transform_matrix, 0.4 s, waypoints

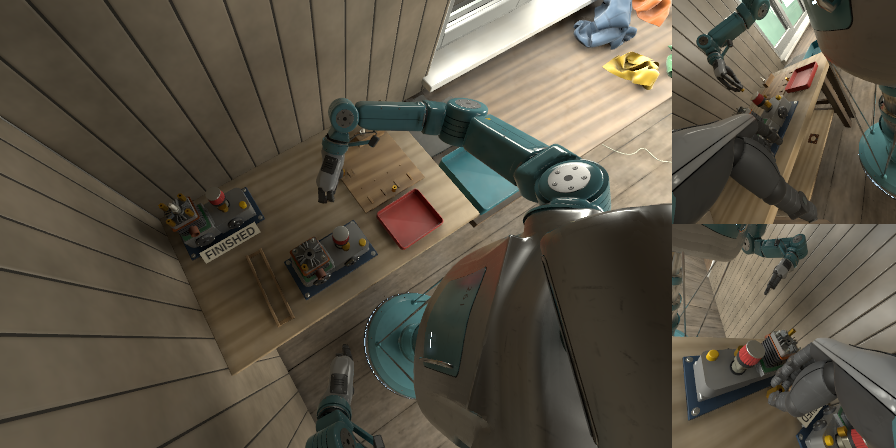R 485 -212 211, 1 8 -100, 1 100 8, 7, tips 15 34 124, 24 54 125, 7 56 126. L 280 183 173, 0 0 -100, -34 94 0, 64, tips 15 7 124, 15 -100 125, 7 -44 75. Base. Camera 303 118 993, 16 -31 -94, -92 -39 -3
right matrix: -1.000 0.012 0.011 0.485 0.013 0.997 0.082 -0.212 -0.010 0.083 -0.997 0.211; gripper: 0.007; thumb: 0.015 0.034 0.124; index: 0.024 0.054 0.125; middle: 0.007 0.056 0.126
left matrix: -0.939 -0.344 -0.001 0.280 -0.344 0.939 0.001 0.183 0.000 0.001 -1.000 0.173; gripper: 0.064; thumb: 0.015 0.007 0.124; index: 0.015 -0.100 0.125; middle: 0.007 -0.044 0.075
base: 0.000 0.000 0.000

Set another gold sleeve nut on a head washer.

right matrix: -0.936 -0.352 -0.022 0.483 -0.353 0.932 0.087 -0.106 -0.011 0.089 -0.996 0.256; gripper: 0.000; thumb: 0.015 0.045 0.121; index: 0.023 0.051 0.124; middle: 0.006 0.049 0.123
left matrix: -0.939 -0.344 -0.001 0.280 -0.344 0.939 0.000 0.183 0.001 0.000 -1.000 0.173; gripper: 0.065; index: 0.015 -0.101 0.125
